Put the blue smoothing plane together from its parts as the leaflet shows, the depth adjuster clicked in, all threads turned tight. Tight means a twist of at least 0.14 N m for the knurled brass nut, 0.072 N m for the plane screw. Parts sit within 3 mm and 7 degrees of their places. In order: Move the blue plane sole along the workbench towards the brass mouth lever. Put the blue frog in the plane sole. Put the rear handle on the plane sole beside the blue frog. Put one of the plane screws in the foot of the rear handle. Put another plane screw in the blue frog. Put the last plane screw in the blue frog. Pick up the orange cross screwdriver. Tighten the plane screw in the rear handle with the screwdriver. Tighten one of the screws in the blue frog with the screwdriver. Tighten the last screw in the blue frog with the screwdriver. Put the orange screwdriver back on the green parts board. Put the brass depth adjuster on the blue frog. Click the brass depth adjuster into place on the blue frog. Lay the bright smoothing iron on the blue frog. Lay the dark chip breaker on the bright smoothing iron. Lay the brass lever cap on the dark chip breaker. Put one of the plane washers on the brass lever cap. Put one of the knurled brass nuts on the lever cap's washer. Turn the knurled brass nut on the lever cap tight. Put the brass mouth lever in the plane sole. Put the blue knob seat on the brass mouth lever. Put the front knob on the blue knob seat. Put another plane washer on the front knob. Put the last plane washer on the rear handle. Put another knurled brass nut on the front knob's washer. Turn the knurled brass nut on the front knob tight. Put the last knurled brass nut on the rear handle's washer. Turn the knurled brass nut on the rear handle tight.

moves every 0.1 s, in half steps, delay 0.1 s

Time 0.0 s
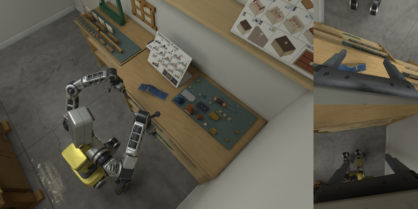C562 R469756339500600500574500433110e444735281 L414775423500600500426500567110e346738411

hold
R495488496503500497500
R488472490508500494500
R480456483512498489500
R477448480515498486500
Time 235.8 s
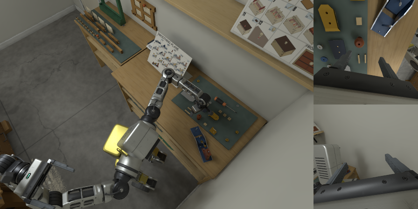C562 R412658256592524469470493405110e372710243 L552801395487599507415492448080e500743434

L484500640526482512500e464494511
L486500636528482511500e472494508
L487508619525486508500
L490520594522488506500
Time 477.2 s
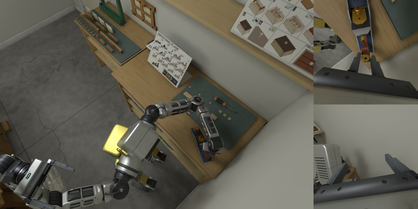C562 R412658256592524469470493405110e371710243 L565798315500600500599500487029e547756384

hold
hold
L500500500500530500487
L500500500500562500500
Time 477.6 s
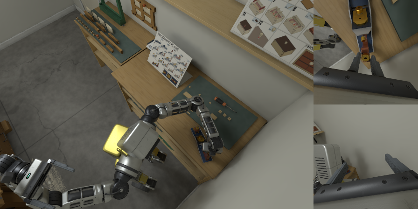C562 R412658256592524469470493405110e371710243 L565798315500600500598500479024e547756384

L500500500500588500500
L500500500500604500500
L500500500500610500500
L500500500500612500495
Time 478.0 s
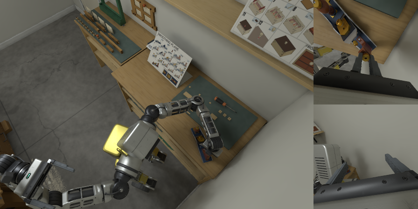C562 R412658256592524469470493405110e371710243 L565798315500600500559500419020e547756384

L500500500500614500500
L500500500500614500500
L500500500500612500500
L500500500500612500500
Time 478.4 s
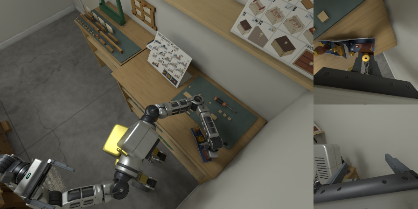C562 R412658256592524469470493405110e371710243 L565798315500600500478500402020e547755384

L501500498500612500500
L501500498500612500500
L500500500500612500500
L500500500499612502500
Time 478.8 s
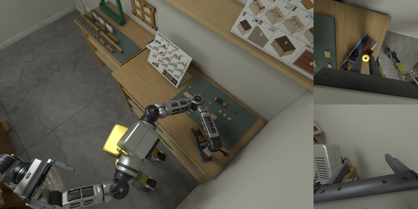C562 R412658256592524469470493405110e371710243 L565798315501600500413501452020e547754384

L500500500499612502500
L500500500500612500500
L500500500500614500500
L498500499502614501500e501492498
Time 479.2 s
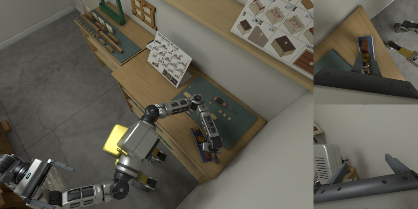C562 R412658256592524469470493405110e371710243 L565798315500600500406500534020e547754385

L498500499502612501500
L498500499500612500500
L498500499499612502500
L500500500500612503500
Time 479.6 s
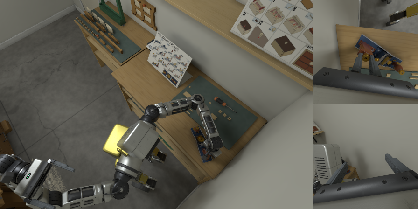C562 R412658256592524469470493405110e371710243 L565798315500600500462500593020e547752385

L500500500500612500500
L500500500500614500500
L500500500500614500500
L500500500500610500500
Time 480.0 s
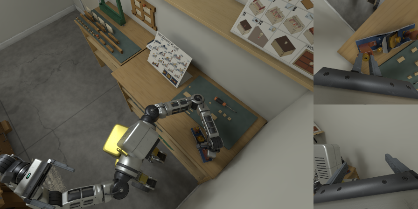C562 R412658256592524469470493405110e371710243 L565798315500600500545500589020e547752385

L500500500500594500500
L500500500500574500500
L500500500500542500500
L500500500500514500500
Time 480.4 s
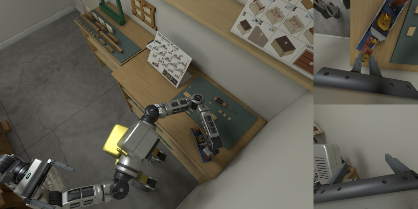C562 R412658256592524469470493405110e371710243 L565798315500600500585500553020e547752385

hold
hold
L500500500500472500510
L500500500500442500509e501492498
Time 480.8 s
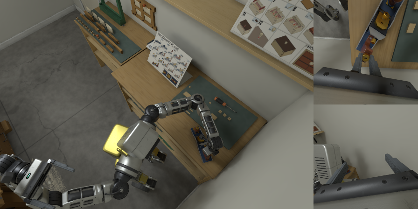C562 R412658256592524469470493405110e371710243 L565798315500600500581500559020e547752385

L500500500500418500500
L500500500500402500500
L500500500500394500500
L500500500500394500500
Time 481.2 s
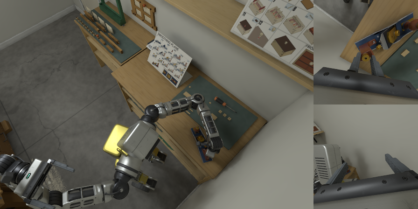C562 R412658256592524469470493405110e371710244 L565798315500600500524500597029e547751385

L500500500500394500500
L500502500500394500500
L500502500500394500500
L500500500500392500500
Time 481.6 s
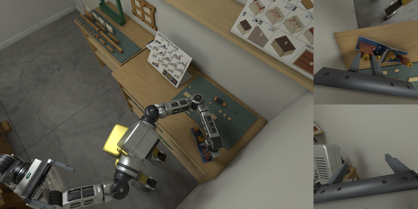C562 R412658256592524469470493405110e371710244 L565799315500600500447500585029e547752385

L500498500500392500500
L500500500500394500500
L500500500500394500500
L500500500501394498500
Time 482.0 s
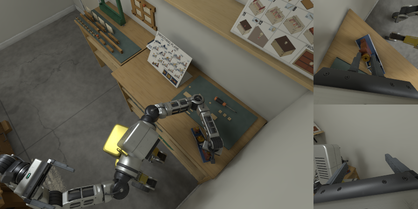C562 R412658256592524469470493405110e371710244 L565798315500600500402500521029e547753385

L500500500501394498500
L498500499498394499500
L500500500498394499500
L500500500500394500500e500498500
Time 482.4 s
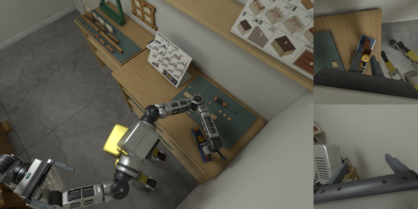C562 R412658256592524469470493405110e371710244 L565798315500600500417500445029e547754384

L500500500500394500500
L500500500500394500500
L500500500500394500500
L500500500500392500500
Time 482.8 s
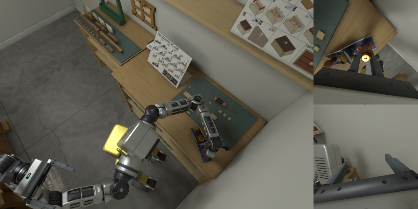C562 R412658256592524469470493405110e371710243 L565798315500600500482500402029e547755384

L500500500500392500500
L500500500500394500500
L500500500500394500500
L500500500500396500500
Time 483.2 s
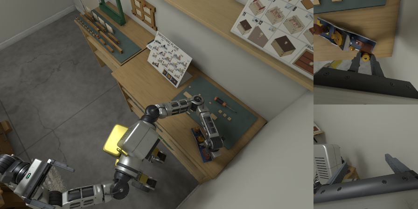C562 R412658256592524469470493405110e371710243 L565798315500600500558500419029e547756384

L500500500500410500500
L500500500502430501500
L500500500502460501500
hold
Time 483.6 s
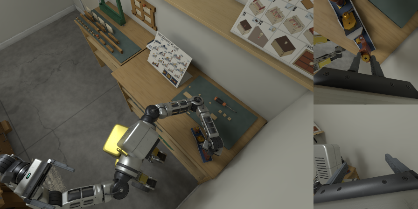C562 R412658256592524469470493405110e371710243 L565798315499600500591501458029e547757384

hold
hold
L500500500500500500485
hold
hold
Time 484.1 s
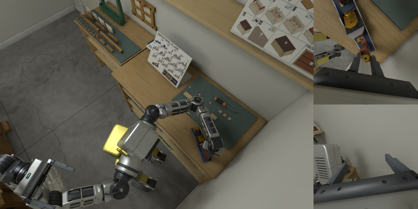C562 R412658256592524469470493405110e371710243 L565798315499600500591501459021e547757384

hold
L500500500500500500491
hold
L500500500500516500500
L500500500500542500500
L500500500500566500500e502488501
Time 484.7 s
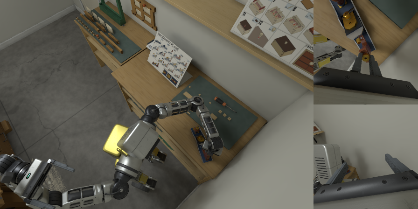C562 R412658256592524469470493405110e371710243 L565798315500600500584501446021e547757384

L500500500500588500500
L500500500500600500500
L500500500500602500500
L500500500500602500500
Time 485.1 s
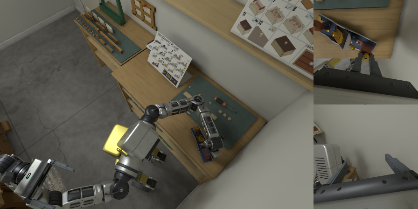C562 R412658256592524469470493405110e371710243 L565798315500600501529500404021e547755384

L500500500499604502500
L500500500499604502500
L500500500500604500500
L500500500500604500500
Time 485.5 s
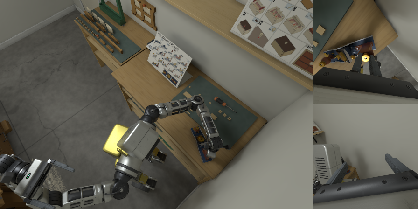C562 R412658256592524469470493405110e371710243 L565799315500600500454500411021e547754384

L500500500500602500500
L500500500500602500500
L500500500500604500500
L500500500500604500500
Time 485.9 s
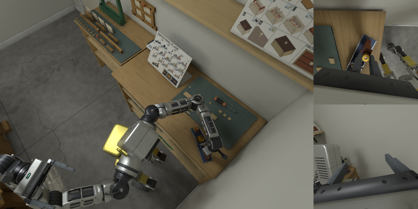C562 R412658256592524469470493405110e371710243 L565799315501600500405501469021e547754385

L500500500502604501500
L500500500502594501500
L500500500499578502500
L500500500499572502500
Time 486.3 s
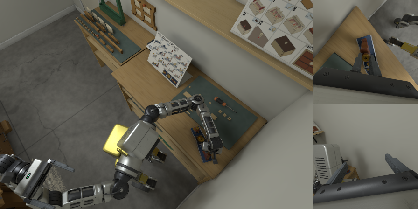C562 R412658256592524469470493405110e371710243 L565799315500600500407500537021e547753385

L500500500500576500500
L500500500502578501500
L500500500502580501500
L500500500500580500500e501490498
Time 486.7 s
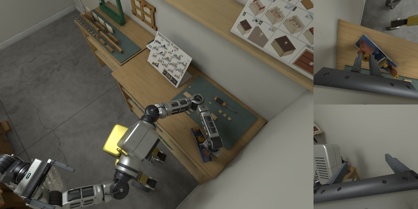C562 R412658256592524469470493405110e371710243 L565799315500600500442500581021e547753385

L498500499500580500500
L500500500500580500500
L500500500500580500500
L501500498500582500500
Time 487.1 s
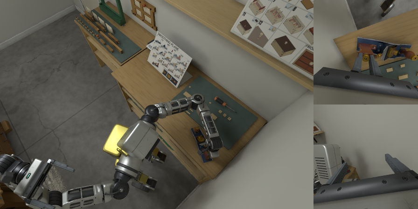C562 R412658256592524469470493405110e371710243 L565799315500600500497500600020e547752385

L501500498500582500500
L500500500500582500500
L500500500500582500500
L499500502502580501500
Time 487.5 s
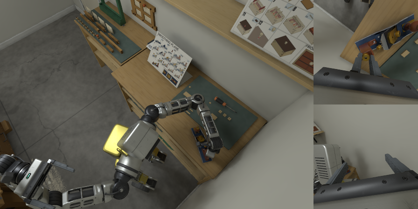C562 R412658256592524469470493405110e371710243 L565799315500600500555500583021e547752385

L500500503502580501500
L502500501500562500500
L502500501500532500500
hold
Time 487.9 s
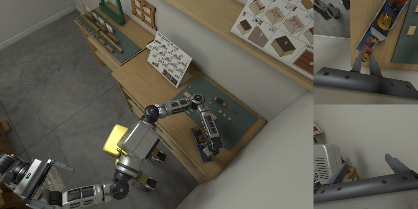C562 R412658256592524469470493405110e371710243 L565799315500600500585501553021e547751385

hold
L502500501501500498540
L502500501500500500540
L500500500500500500540
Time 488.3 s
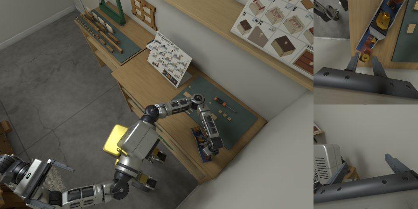C562 R412658256592524469470493405110e371710243 L565799315500600500585500553061e547751385

L500500500500500500519
hold
hold
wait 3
L500488500
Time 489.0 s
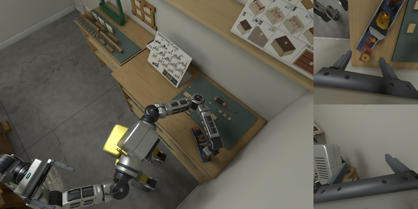C562 R412658256592524469470493405110e371710243 L565798315500600500585500552080e547751385

L499474502
L489458506
L478446513
L462430520
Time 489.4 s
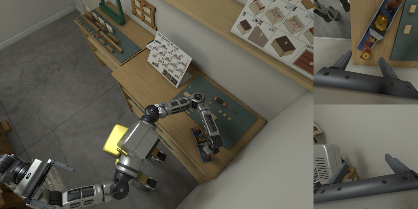C562 R412658256592524469470493405110e371710243 L563790317500600500585500553080e547748386

L452424525e492464525
L460438521e492460522
L474460515e493462515
L488480508e495476509
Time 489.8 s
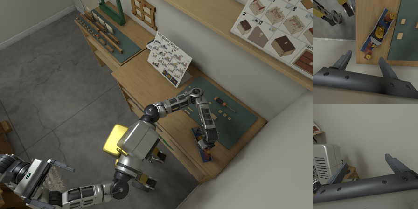C562 R412658256592524469470493405110e371710243 L554777321500600500585500553080e545740390

hold
hold
hold
hold
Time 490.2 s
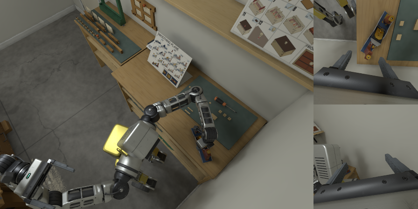C562 R412658256592524469470493405110e371710243 L554776321500600500585500553080e545739391

hold
hold
hold
hold
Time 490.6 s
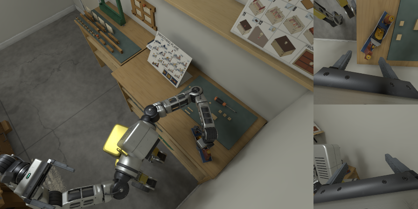C562 R412658256592524469470493405110e371710243 L554776321500600500585500553080e545739391

hold
hold
hold
hold
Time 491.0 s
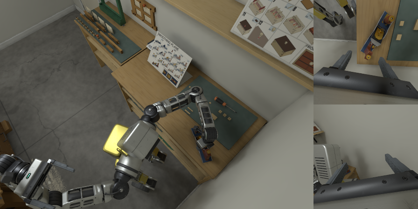C562 R412658256592524469470493405110e371710243 L554776321500600500585500553080e545739391

done
